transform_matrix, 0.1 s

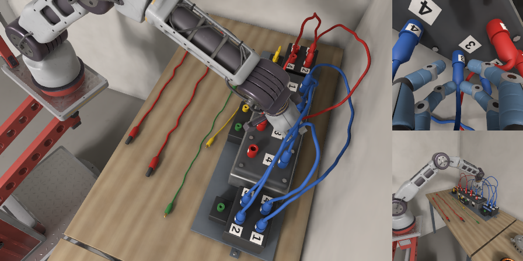R 528 -737 174, 44 -24 -87, 48 88 0, 31, tips 18 -24 147, 18 23 146, -18 10 145, -18 -9 145. Base. Camera 30 -827 852, 41 34 -85, 64 -77 1
matrix: -0.763 0.478 0.435 0.528 0.413 0.878 -0.241 -0.737 -0.498 -0.005 -0.867 0.174; gripper: 0.031; thumb: 0.018 -0.024 0.147; index: 0.018 0.023 0.146; middle: -0.018 0.010 0.145; ring: -0.018 -0.009 0.145
base: 0.000 0.000 0.000

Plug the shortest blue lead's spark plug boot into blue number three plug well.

matrix: -0.770 0.478 0.422 0.529 0.412 0.878 -0.244 -0.736 -0.487 -0.015 -0.873 0.167; gripper: 0.033; index: 0.018 0.025 0.146; middle: -0.018 -0.010 0.136; ring: -0.018 0.010 0.136
